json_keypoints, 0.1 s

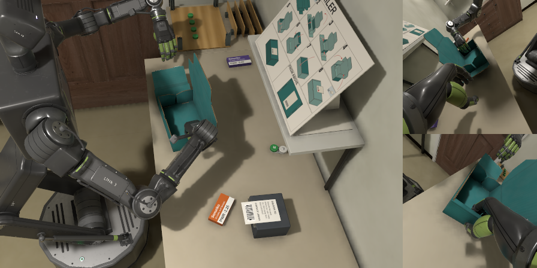R 470 -109 29, 0 0 -100, 3 100 0, 3, tips 16 40 122, 22 58 124, 4 59 124, -13 59 121, -27 59 109. L 482 303 116, -1 -21 -98, -1 98 -21, 40, tips 15 -20 125, 21 -74 126, 4 -74 125, -13 -75 121, -28 -77 109. Base. Camera 204 -891 1184, 22 56 -80, 94 -33 2
{"right": {"points": [470.8, -108.7, 149.5, 470.0, -120.8, 29.5, 470.8, -97.5, 29.4], "thumb": [15.5, 39.8, 122.3], "index": [21.7, 57.8, 124.2], "middle": [3.7, 58.5, 124.1], "ring": [-12.7, 59.2, 120.5], "little": [-27.4, 59.0, 109.2]}, "left": {"points": [483.3, 327.5, 233.0, 482.1, 332.0, 109.4, 482.4, 273.6, 121.7], "thumb": [15.0, -19.5, 124.6], "index": [21.2, -74.2, 125.5], "middle": [4.4, -74.2, 125.4], "ring": [-12.5, -75.0, 121.5], "little": [-27.6, -76.6, 109.2]}, "base": [0.0, 0.0, 0.000]}

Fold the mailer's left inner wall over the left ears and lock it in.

{"right": {"points": [470.7, -108.2, 142.9, 469.3, -119.2, 23.0, 470.0, -99.2, 22.8], "thumb": [19.3, 69.7, 107.0], "index": [19.8, 42.2, 118.2], "middle": [4.4, 51.6, 121.3], "ring": [-12.4, 56.7, 119.6], "little": [-27.3, 57.3, 108.5]}, "left": {"points": [483.6, 319.1, 199.5, 482.4, 323.7, 75.9, 482.7, 265.2, 88.2], "thumb": [15.1, -19.1, 124.8], "index": [20.8, -74.4, 125.5], "middle": [4.4, -73.9, 125.4], "ring": [-12.5, -75.6, 121.4], "little": [-27.5, -76.5, 109.2]}, "base": [0.0, 0.1, 0.000]}
